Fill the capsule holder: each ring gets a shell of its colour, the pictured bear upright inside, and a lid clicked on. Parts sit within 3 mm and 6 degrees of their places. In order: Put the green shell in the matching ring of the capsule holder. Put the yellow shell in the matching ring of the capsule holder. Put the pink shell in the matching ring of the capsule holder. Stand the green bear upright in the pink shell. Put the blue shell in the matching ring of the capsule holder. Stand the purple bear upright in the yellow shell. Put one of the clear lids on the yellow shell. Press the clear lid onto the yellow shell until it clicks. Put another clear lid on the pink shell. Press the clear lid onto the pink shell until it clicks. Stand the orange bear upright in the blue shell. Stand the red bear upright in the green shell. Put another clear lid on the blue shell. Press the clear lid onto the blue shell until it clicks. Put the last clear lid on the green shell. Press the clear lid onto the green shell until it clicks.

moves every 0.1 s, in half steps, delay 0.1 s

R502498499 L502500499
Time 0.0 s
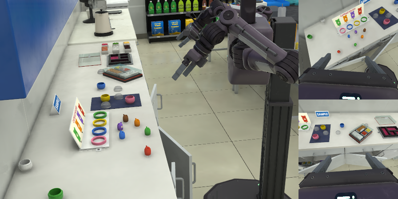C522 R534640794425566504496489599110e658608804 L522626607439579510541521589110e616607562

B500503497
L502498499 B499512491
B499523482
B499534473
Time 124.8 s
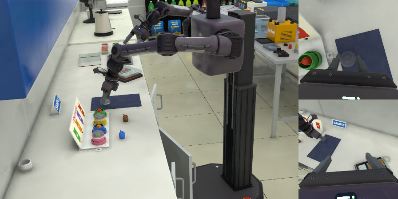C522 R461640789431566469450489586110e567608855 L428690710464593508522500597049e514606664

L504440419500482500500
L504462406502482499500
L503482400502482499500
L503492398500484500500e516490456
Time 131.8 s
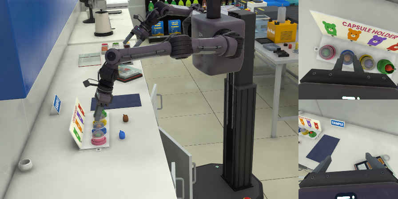C522 R459641791432567471454491588110e567607855 L429679635465593490474500596029e526602633

R447540564498530487460 L534424478501496502500e532454475
R444544571497532486460 L558438460499494503500
R443544573496532488460 L579464447499492503500
R443544573498532487500 L582486445499492503500
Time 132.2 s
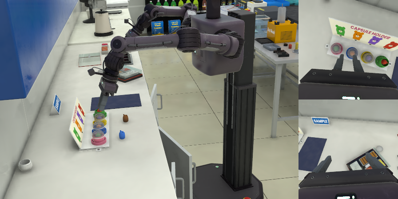C522 R447650806434574485474496596110e557606855 L438666628464592488470500595029e534594626

R442542572497534486500 L571498453499494503500
R438544573497534486466 L548504467499494503500
R437546576498532487500 L529502478499494503500
R439546575498532487500 L516500492
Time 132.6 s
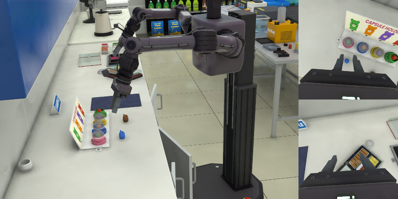C522 R433660822440580499498500600070e544607855 L451665619462591486465500594029e549593614

R441544574497532486500
R441542574497534486500
R442544572498534487500
R444546571498532487500
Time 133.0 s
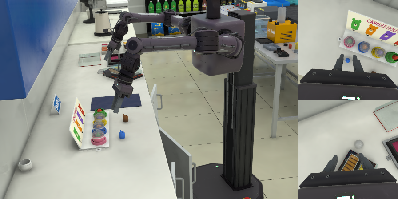C522 R420671839451587510523502597068e527614851 L452665619462591485465500594029e551593613

R446546567498532487500e413530452
R454548556496530488500 L504500498
R464544545498524492500
R480538528500514496500
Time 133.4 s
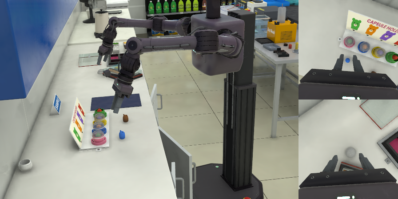C522 R408683853463591518545501589068e510621842 L452665619462591485465500594029e551593613

R491524513502506499500
R498510505
hold
hold
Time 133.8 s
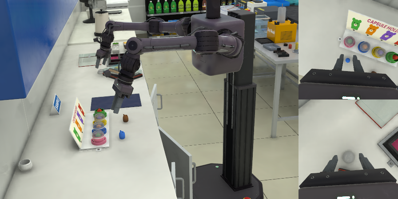C522 R406688856466592520549499587068e504623837 L452665619462591485465500594029e551593613

hold
R504498498
hold
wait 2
R502510499 L502500499
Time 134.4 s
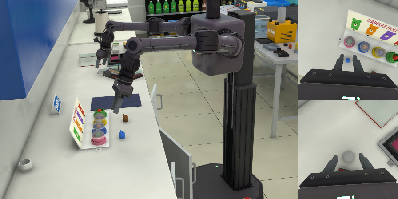C522 R406688856465592520549499587068e504623837 L452665619462591485465500594029e551593613

R501526497
R503538496
R504540498
R504530500
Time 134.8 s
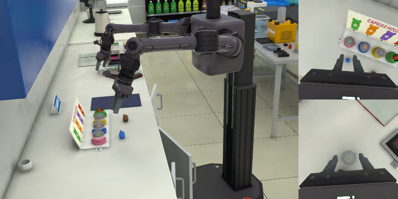C522 R406693856465592520549499587068e504625837 L452666619462591485465500594029e551593613

R504516498
R505506497
R504500498
hold
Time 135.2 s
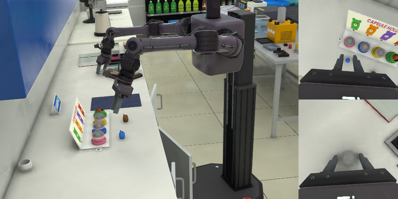C522 R406699856465592520549499587068e504626836 L452666619462591485465500594029e551593613

R503498496498500501479
hold
hold
hold
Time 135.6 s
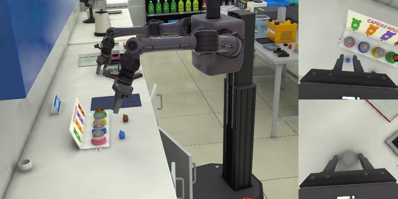C522 R406699856465592519549500587060e504626836 L452666619462591485465500594029e551593613

hold
hold
hold
R504496498500500500495
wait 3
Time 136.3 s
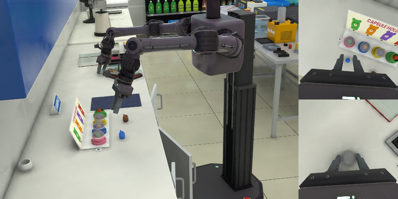C522 R406699856465592519549500587050e504626836 L452666619462591485465500594029e551593613

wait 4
R505496497
R505494497
hold
hold
R504498498
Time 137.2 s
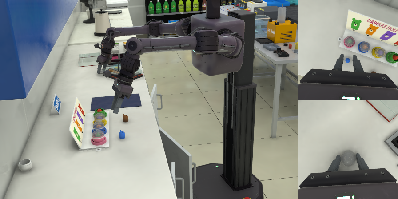C522 R406698855465592519549500587049e504626837 L452666619462591485465500594029e551593613

R504496498
R504480498
R504458498
R504432491500496500500
R506408481500492500500
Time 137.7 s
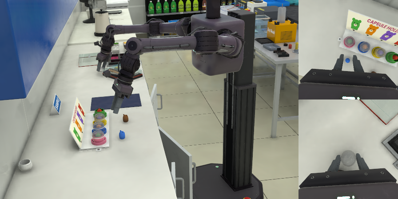C522 R406692855465592519549500587049e505625837 L452666619462591485465500594029e551593613

R509406460502486499500
R510420435502482499500
R511446414500482500500
R511470398500480500500
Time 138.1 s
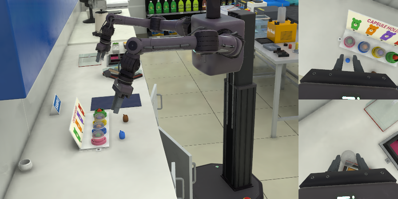C522 R407674844463592516538500592049e506620839 L452665619462591485465500594029e551593613

R514490390500480500500
R514500390500480500500
R515504392497480499500e486490489
R516504389497480499500e482478487
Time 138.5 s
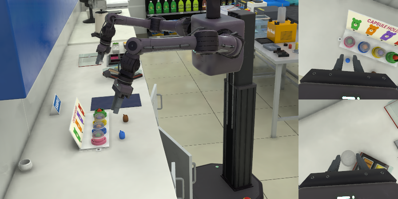C522 R409672824461591511526499597049e505621838 L452666619462591485465500594029e551593613

R514502390500480500500e478482482
R514504390500480500500e472488476
R514504390500480500500e470484472 Le493502504
R514502390500480500500e468478467 Le493502504
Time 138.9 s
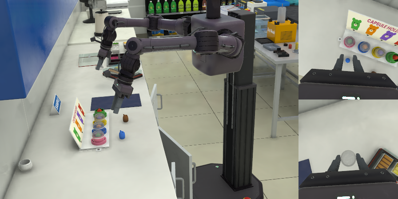C522 R412674796460592504509500600049e501617835 L452666619462591485465500594029e551593613

R515502392500480500500e464480460
R515502392498480501500e466484459
R515504392498480501500e462486452
R515504392499480498500
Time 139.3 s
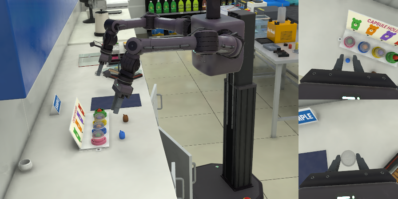C522 R415675772460592498494500600049e495612828 L452665619462591485465500594029e551593613

R514504390500480500500e461494439
R515504392500480500500e468484440
R515504392500480500500e470486437
R515502392500480500500e469496428
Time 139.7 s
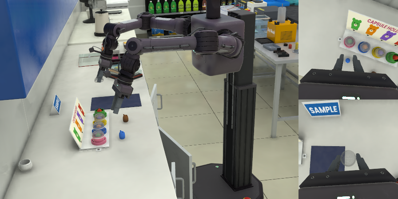C522 R417676748461592492478500598049e487609816 L452666619462591485465500594029e551593613

R515502392498480501500
R516504394498480501500
R516504394500480500500
R514502394500480500500
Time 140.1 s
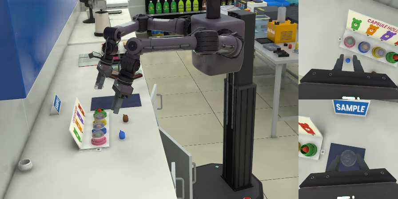C522 R420677724463592486464500593049e482609801 L452666618462591485465500594029e551593613

R516504394500480500500
R516504394498480501500
R516506394498480501500
R515508396500480500500
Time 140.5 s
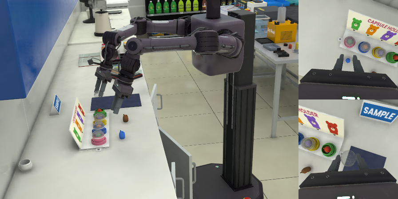C522 R423678700466592480450500586049e479609783 L452666618462591486465500594029e551593613

R512514404500486500500
R511520419498494501500
R509524446
R506524472
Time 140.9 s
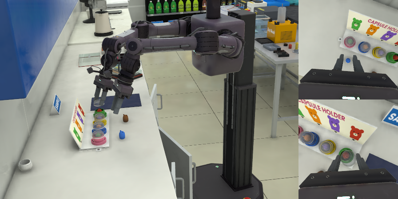C522 R425682681468592477442500582049e481611763 L452666618462591486465500594029e551593613

R504518494
R503510501
R502504504
R502500504500498500500
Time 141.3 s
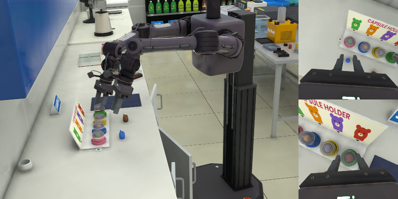C522 R426686677468592477442500582051e482613759 L452666618462591486465500594029e551593613

hold
hold
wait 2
R503498505
R502498508
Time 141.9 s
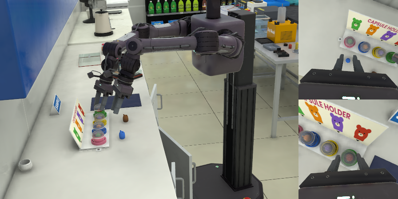C522 R426686677468592477442500581052e482613759 L452666618462591486465500594029e551593613

R502498508
hold
hold
R504506503
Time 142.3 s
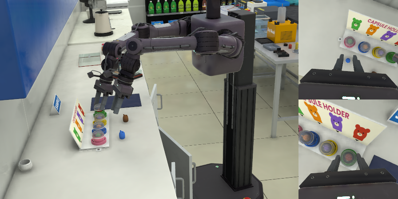C522 R426686678468592477442500581052e482613760 L452666618462591486465500594029e551593613

R502512504
R502510504
R502506504
hold
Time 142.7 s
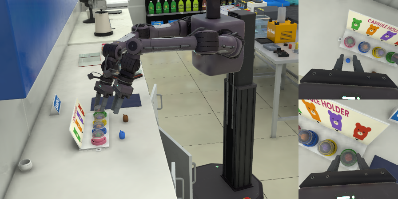C522 R425688678468592477442500581052e482614759 L452666618462591486465500594029e551593613

R502500504
hold
hold
R502498504500502500510
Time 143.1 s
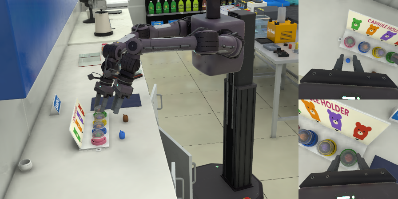C522 R425689678468592477442500581052e482615760 L452666618462591486465500594029e551593613

R502498504500502500506
hold
hold
hold
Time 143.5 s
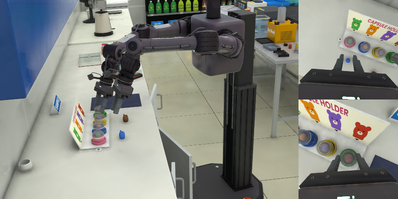C522 R425689678468592477442500582058e482615759 L452666618462591486465500594029e551593613

hold
R504492503
R504478503
R501470502
R497474499
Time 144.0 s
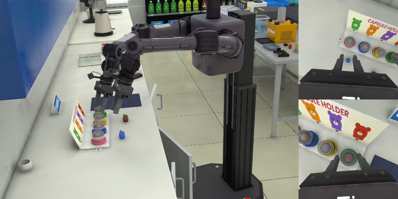C522 R425687678468592477442500582058e482614759 L452666618462591486465500594029e551593613

R499484498
R501492502
hold
R502498504500500500471
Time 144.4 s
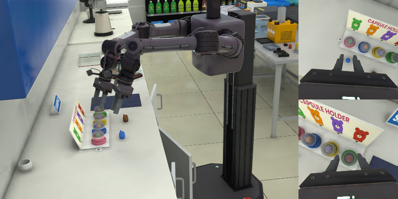C522 R425683677468592477442500582058e482612758 L452666618462591486465500594029e551593613

R502498504
hold
hold
hold
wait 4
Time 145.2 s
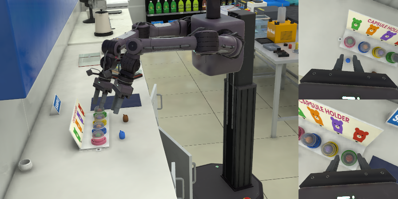C522 R425683677468592477442500582050e482612758 L452666618462591486465500594029e551593613

hold
hold
R503506505
R503514505
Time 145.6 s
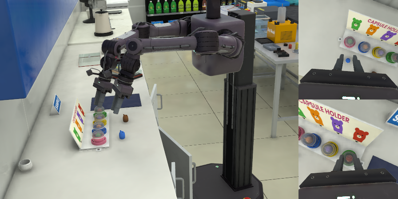C522 R425684677468592477442500582029e482612758 L452666618462591486465500594029e551593613

R504520507
R506528508
R506534508 L501500502
R506538508
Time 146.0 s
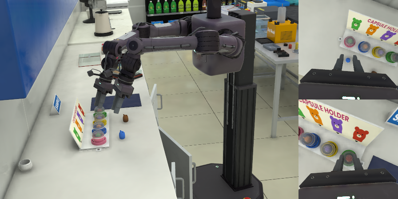C522 R425685677466591476443500582029e482613759 L453665618462591486465500594029e551593613

hold
R506536508
R505522506
R506506504
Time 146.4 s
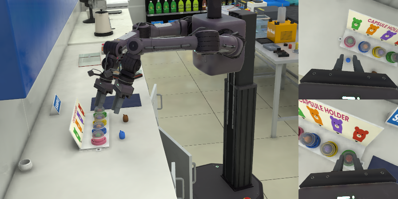C522 R425685677466591476443500582028e482613759 L453666618462591486465500594029e550593613

R506494504
R506486504
R506482504
R504486504
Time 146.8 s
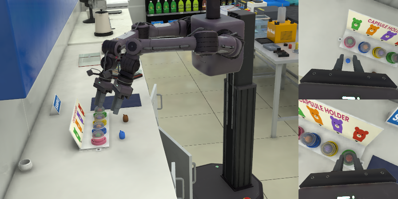C522 R425683677468592477442500582029e482612759 L452666618462591486465500594029e551593613

hold
hold
hold
hold
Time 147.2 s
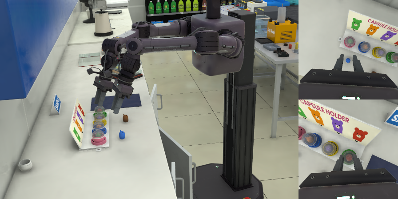C522 R425682677468592477442500582029e482611759 L452666618462591486465500594029e551593613

R504480503
R506458504500500500540
R515434508498500501540
R530422514498500501540
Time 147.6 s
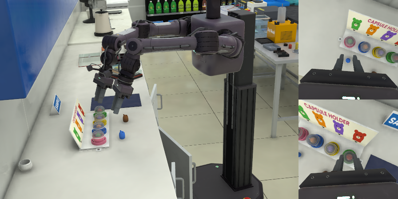C522 R426678677468592477442500582029e482609759 L452666618462591486465500594029e551593613

R555428524500500500540e497460535
R577446533500500500540e499450547
R591464539500500500526e504442552
R594478540e509442545
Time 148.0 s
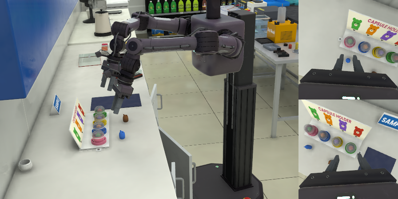C522 R439662683467591476442500582066e481600769 L452666618462591486465500594029e551593613

R586488537500502500500e513446536
R574492532e515454526
R555496524e513468516
R534498514e508480507
